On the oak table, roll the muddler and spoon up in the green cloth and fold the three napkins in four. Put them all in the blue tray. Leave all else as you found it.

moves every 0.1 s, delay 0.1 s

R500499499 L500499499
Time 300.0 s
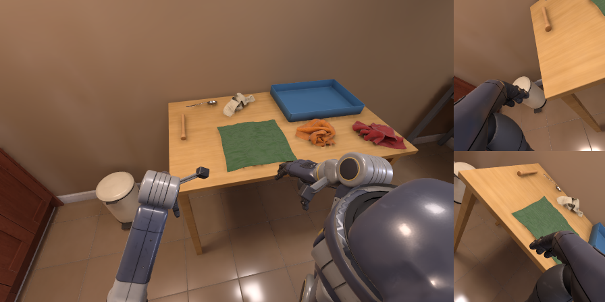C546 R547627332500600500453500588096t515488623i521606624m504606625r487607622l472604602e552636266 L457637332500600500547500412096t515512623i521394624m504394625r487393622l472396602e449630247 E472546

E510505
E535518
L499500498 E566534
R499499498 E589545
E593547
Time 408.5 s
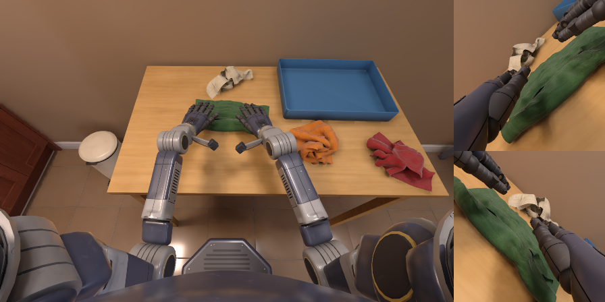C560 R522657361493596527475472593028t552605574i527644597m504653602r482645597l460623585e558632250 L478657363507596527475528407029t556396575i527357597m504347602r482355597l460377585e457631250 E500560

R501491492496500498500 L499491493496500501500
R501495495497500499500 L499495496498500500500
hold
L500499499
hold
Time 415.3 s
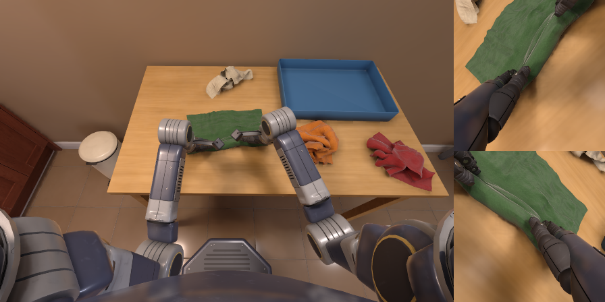C560 R527659336506594467484534593029t555604574i527643597m504653602r482645597l460623585e561629264 L474659329494594467483466407030t556396575i527356597m504347602r482355597l460377585e461631251 E500560

R500488502502500500500 L500488502502500500500
R500486503503500501500 L500486502503500500500
R500487502504500501500 L500487502504500499500
R500489501504500501500 L499490502504500499500
R500493499506500501500 L499494501506500499500
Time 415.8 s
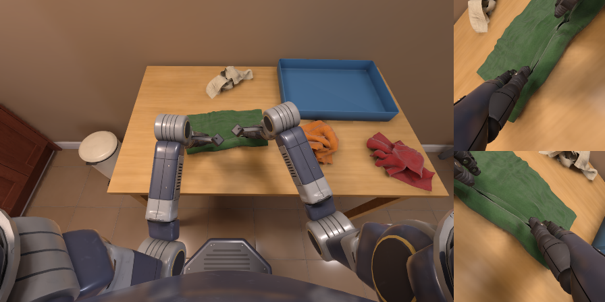C560 R527653338505596472483529594029t555604574i527643597m504653602r482645597l460623585e562629266 L474653331495596472483471406030t556396575i527357597m504347602r482355597l460377585e463630253 E500560

R499496498508500501500 L499496500508500499500
R497498496510499502500 L498497499510501498500
R496498496513499502500 L498498498513501497500
R496498495515499503500 L498499498515501497500
R496499495516498503500 L498499498516501497500
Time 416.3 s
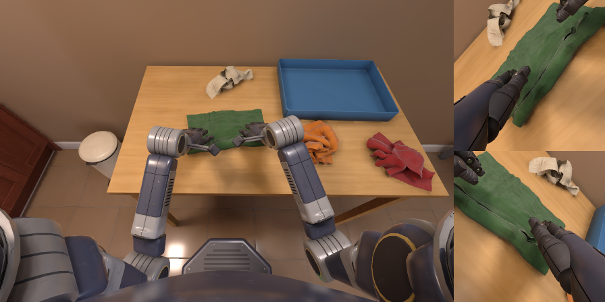C560 R525651338502600491482509598029t555604574i527643597m504653602r482645597l460623585e559631255 L474651332498600491482491402030t556396574i527357597m504347602r482355597l460377585e454632245 E500560

R496499495515499503500 L498499498515501497500
R496499496513499503500 L498499498513501497500
R497500497510499502500 L498499498510501498500
R499500498507500501500 L500500499507501498500
R500499498504500500500 L500500499504500499500
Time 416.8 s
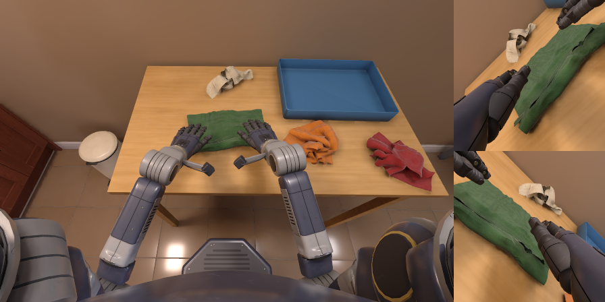C560 R523651337497599515480485597029t555604574i527643597m504653602r482645597l460623585e552632236 L473651333503599515479515403030t556396575i527357597m504347602r482355597l460377585e435630234 E500560

L500500499
R500500499
hold
hold
hold
R499504499502498501500 L502504498502499500500e490497498
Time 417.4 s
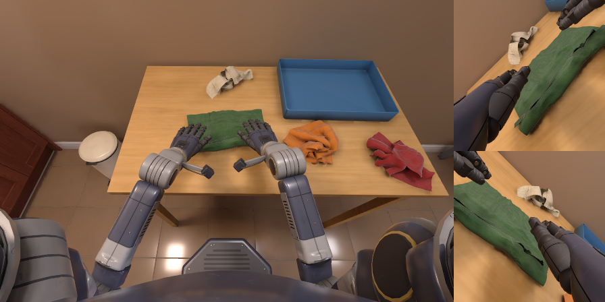C560 R523651337497598517480483596029t555604574i527643597m504653602r482645597l460623585e551631233 L473651333504598517480518404030t556396575i527357597m504347602r482355597l460377585e432630232 E500560

R497510498504496501500 L504510496504498499500e483495495
R496515497505494502500 L505515495506498499500
R495517496506493502500 L506517494507497499500
R496518497507493502500 L507518494507497499500
R496520497507493502500 L507520494506497499500
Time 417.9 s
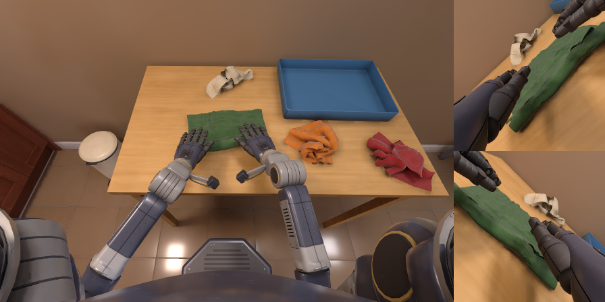C560 R521658337492596525471474592029t555604574i527643597m504653602r482645597l460623585e548630226 L476658331504596527484527405030t556396575i527357597m504347602r482355597l460377585e425627229 E500560

R496519497506494502500 L507519494506497499500
R497517497505495502500 L506517495506498499500
R498515498504497502500 L504515497504499499500
R500513499 L501512498
R500511499501499500500 L500510498501500500500
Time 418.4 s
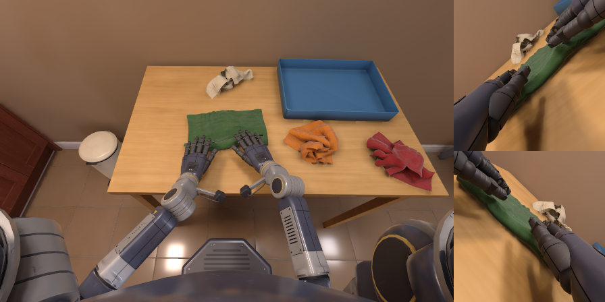C560 R519667336486593533464464586029t555604574i527643597m504653602r482645597l460623585e547628221 L479667329505593536488536407030t556396575i527357597m504347602r482355597l460377585e423625226 E500560

R500510499501500500500 L500510499
R500509499501500501500 L500509499501500500500
R500508499 L501507499
R500506499 L500505499
R500504499 L500503500
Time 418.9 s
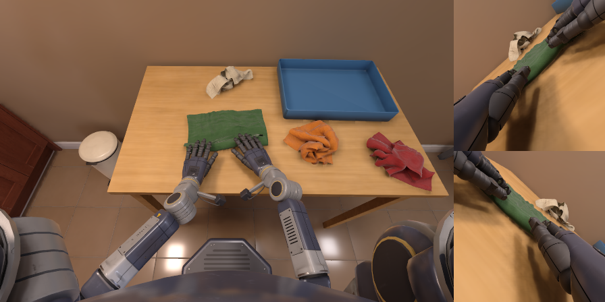C560 R519673336485593534464463586029t555604574i527643597m504653602r482645597l460623585e548628221 L479672329505593537488537408030t556396575i527357597m504347602r482355597l460377585e423625226 E500560

Re496499499
L500500499
hold
hold
hold
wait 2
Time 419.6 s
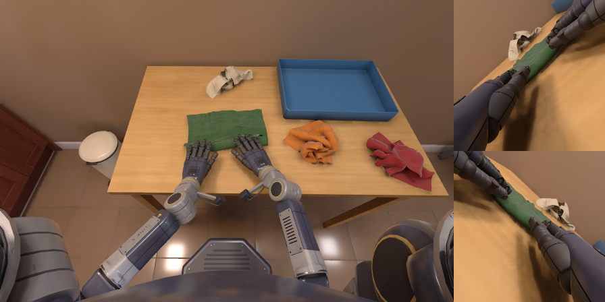C560 R519674336485593534464462585029t555604574i527643597m504653602r482645597l460623585e547628221 L479673329505593537488538408030t556396575i527356597m504347602r482355597l460377585e423626226 E500560

R501500499
hold
Ri499500500
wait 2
R500501500 L500501500
R500502501 L500502501l500501500
R500502502 L500502502i499501501
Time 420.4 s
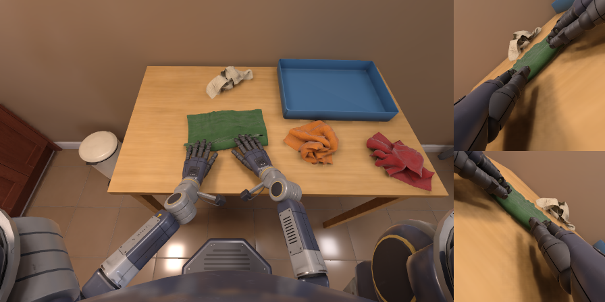C560 R519674336485593534464462585030t555604574i526644596m504654601r482645597l460623585e547628221 L479673330505593537488538408030t556396575i527356596m504347602r482355597l460377585e424626226 E500560

R500502503i500499501 L500502502l500501501
R499502504 L499501504i500502501
R499502506m500499502 L499501506i500502502
R499502508i500497503 L499501508i500502502
R500501510500500499500i500497504m500500501 L499501509i500503502
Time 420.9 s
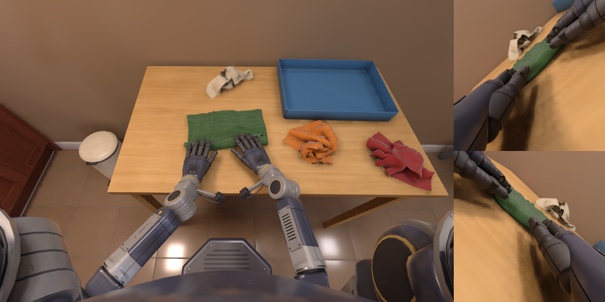C560 R519674339485593535464462585030t555604574i526645594m504654602r482645597l460623585e548629223 L478674332505593538488538408030t556396575i526356596m504347602r482355597l460377585e425626227 E500560

R500501510 L499501510i500502502l501501501
R499501510i500497504m500500499 L499500510l501500500
R499501510i500496504m500499500 L499500510l500499500
R499501510i500496504 L499500510
R499501509m500500499 L499499509i500499500
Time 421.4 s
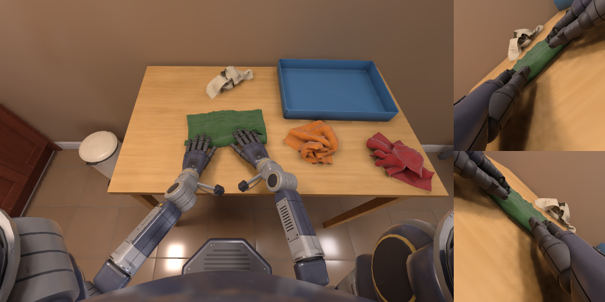C560 R518675345486592535464462585029t555604574i527643597m505653602r482645597l460623585e550631229 L477674338505593537488537408029t556396575i526358598m504347602r482355597l461377585e429628229 E500560

R500501507 L499499507i500499499l500500499
R500501504i500500501m500502496 L499499505i500499499l500499498
R500500502i500501499m499502496 L500499503l500500499
R500500501i500502498m499502496
Rm499503494 Ll500501501
